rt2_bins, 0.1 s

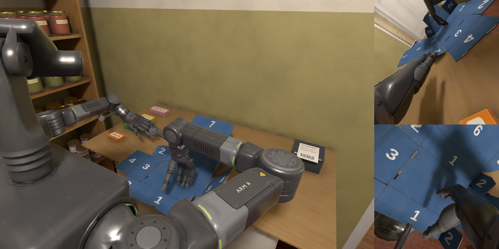R 362 -37 909, -53 1 -85, 84 -3 -53, 96, tips 15 -12 123, 21 104 125, 4 103 125, -12 107 122, -28 103 103. L 576 293 886, 20 -23 -95, 7 97 -23, 30, tips 57 -103 75, 27 -143 97, 4 -153 102, -17 -144 98, -40 -123 85. Base. Camera -98 -350 1469, 76 43 -49, 49 -87 1

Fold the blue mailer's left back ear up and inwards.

0 128 128 128 128 128 128 0 128 128 128 128 128 128 128 128 128 128 128 128 128 128 128 131 120 117 128 129 126 177 128 128 128 128 128 128 128 128 128 128 128 128 128 128 128 128 128 128
